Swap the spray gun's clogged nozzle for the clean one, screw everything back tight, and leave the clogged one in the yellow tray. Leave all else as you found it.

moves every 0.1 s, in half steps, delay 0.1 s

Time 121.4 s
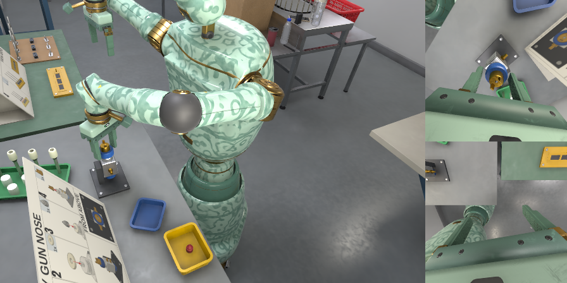C542 R415628506500600500434500575110e405601572 L431672424500600500469500405056e490597386

L500498500500394500500
L500498500501392502500
L502498501501394502500
L502498501500394500500e501474518
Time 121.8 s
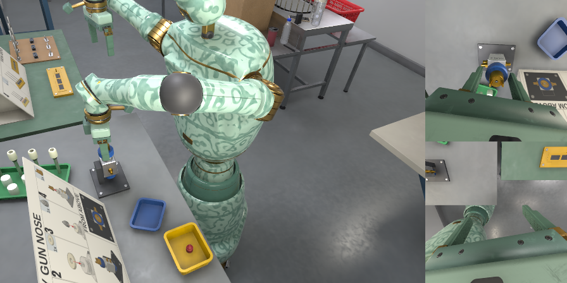C542 R415628506500600500434500575110e405601572 L431672424500600500547500412056e490589391

L500500500500392500500e499488511
L500500500502392499500e502498499
L502498499500394500500e503492503
L502500499500394500500
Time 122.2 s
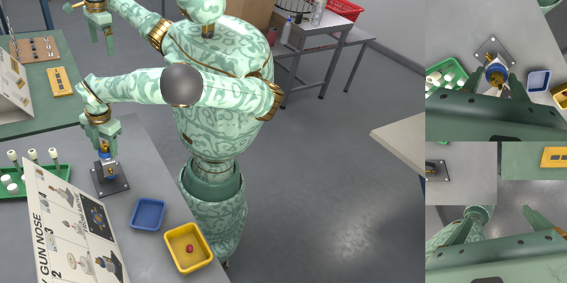C542 R415628506500600500434500575110e405601572 L431672424500600500596500473056e490587393

L501500502500392500500
L501498502500400500500
L500498500500438500500
hold
